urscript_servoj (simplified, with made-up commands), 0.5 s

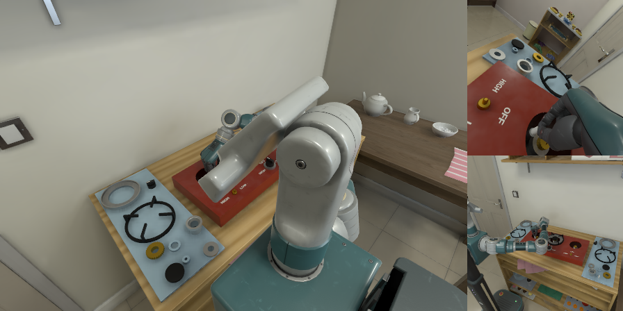R joints 72 62 -68 89 117 -76 -63, 518 -229 948, -1 6 -100, 9 99 6, 0, tips 14 43 124, 16 52 126, 7 44 64, -10 41 57, -21 41 52. Torso joints 658. Base. Camera -24 183 1558, 57 -55 -61, -71 -70 -4
servoj([1.2560, 1.0855, -1.1950, 1.5505, 2.0473, -1.3342, -1.0951])
rq_move(255)
set_thumb([0.014, 0.043, 0.124])
set_index([0.016, 0.052, 0.126])
set_middle([0.007, 0.044, 0.064])
set_ring([-0.010, 0.041, 0.057])
set_little([-0.021, 0.041, 0.052])
set_torso([0.658])
set_base([0.000, 0.000, 0.0000])

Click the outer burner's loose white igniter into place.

servoj([1.2404, 1.0812, -1.2043, 1.5451, 2.0407, -1.3278, -1.1073])
rq_move(254)
set_thumb([0.016, 0.054, 0.120])
set_index([0.019, 0.040, 0.121])
set_middle([0.007, 0.045, 0.063])
set_ring([-0.010, 0.043, 0.056])
set_little([-0.021, 0.042, 0.051])
set_base([0.000, 0.000, 0.0006])
